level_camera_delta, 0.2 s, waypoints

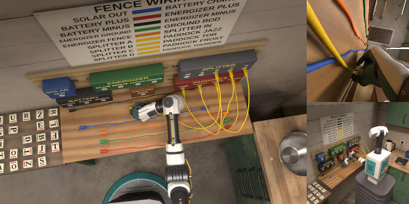R -92 1283 329, -69 54 49, -59 -1 -81, 14, tips 14 27 124, 15 67 125, 6 43 74, -10 41 66, -21 39 59. Base. Camera 1293, 0 96 27, 100 0 0

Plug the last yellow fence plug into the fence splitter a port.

R500504500500500500499t501501500i500500500m500500500r500500500l500500499 B500500500
